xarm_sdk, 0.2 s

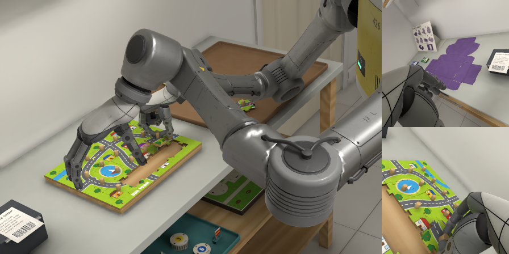R 608 -270 861, 1 -1 -100, 93 -37 1, 0, tips 18 39 123, 19 63 124, 7 47 74, -11 44 66. L 694 223 1111, -1 0 -100, -97 -26 1, 104, tips 9 10 133, 25 -112 135, 6 -113 135, -11 -113 131. Base. Camera 570 1200 1764, -3 -85 -52, -99 9 -10
right.set_servo_cartesian([608.5, -269.5, 861.0, 179.2, 0.0, 68.4])
right.set_gripper_position(1)
right.move_thumb(17.7, 38.7, 122.5)
right.move_index(19.0, 63.0, 123.8)
right.move_middle(7.3, 46.9, 73.8)
right.move_ring(-10.7, 44.4, 65.6)
left.set_servo_cartesian([693.9, 223.2, 1111.1, 179.7, 0.1, -75.0])
left.set_gripper_position(850)
left.move_thumb(8.8, 9.9, 133.1)
left.move_index(24.9, -112.4, 134.9)
left.move_middle(6.5, -112.6, 135.3)
left.move_ring(-11.3, -113.2, 131.3)
base.move(0.0, 0.0, 0.0)

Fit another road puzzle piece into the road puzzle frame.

right.set_servo_cartesian([634.7, -225.5, 860.8, 178.7, 0.1, 67.8])
right.set_gripper_position(0)
right.move_thumb(18.1, 41.8, 121.7)
right.move_index(19.2, 59.8, 122.4)
right.move_middle(7.2, 47.0, 73.7)
right.move_ring(-10.7, 43.9, 65.9)
left.set_servo_cartesian([693.9, 223.2, 1111.0, 179.7, 0.1, -75.0])
